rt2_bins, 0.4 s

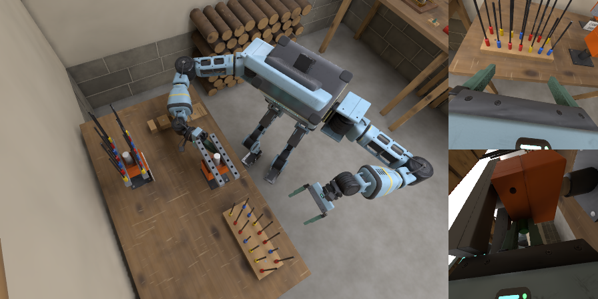R 533 -113 899, -5 100 0, 1 0 -100, 21. L 513 311 895, 72 -38 -57, -47 -88 -1, 110. Base. Camera 948 182 1876, -40 -25 -88, -63 78 7

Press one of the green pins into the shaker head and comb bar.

0 130 135 128 128 128 128 255 128 128 128 128 128 128 0 128 128 128
